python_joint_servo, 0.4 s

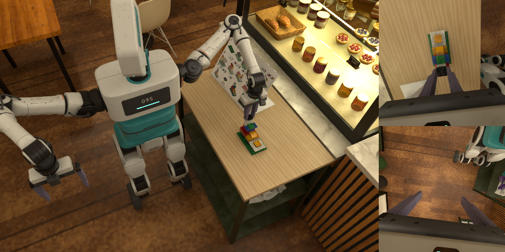R joints -9 119 25 107 -59 95 -153, 366 -392 1150, 0 0 -100, 0 100 0, 128. L joints 61 123 -79 129 -87 69 7, 201 500 936, 0 0 -100, 1 -100 0, 31. Torso joints 399. Base. Camera 977 -154 2146, -56 23 -80, 40 92 -2
right.servo_j([-0.149, 2.069, 0.430, 1.864, -1.025, 1.652, -2.678])
right.gripper.move(0.128)
left.servo_j([1.062, 2.141, -1.385, 2.243, -1.512, 1.211, 0.128])
left.gripper.move(0.031)
torso.move(0.399)
base.move(0.000, 0.000, 0.000)

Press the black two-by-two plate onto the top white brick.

right.servo_j([-0.157, 2.078, 0.436, 1.862, -1.019, 1.648, -2.676])
left.servo_j([1.051, 2.124, -1.415, 2.231, -1.533, 1.180, 0.132])
left.gripper.move(0.000)
